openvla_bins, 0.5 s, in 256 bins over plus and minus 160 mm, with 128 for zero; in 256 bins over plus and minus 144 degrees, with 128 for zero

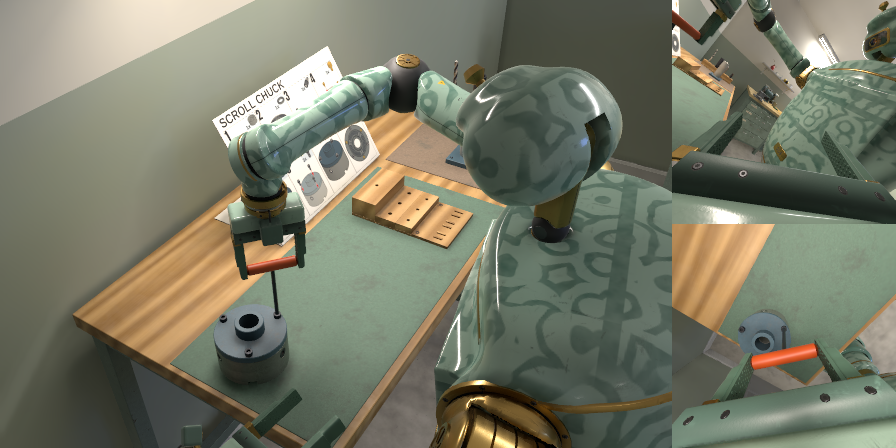R -104 66 1063, 2 79 62, 96 -19 21, 83. L -32 248 856, 72 -59 37, 50 6 -87, 110. Base. Camera 897, -2 -79 -62

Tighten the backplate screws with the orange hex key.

127 128 128 128 135 134 170 128 128 128 128 128 128 255 128 128 128
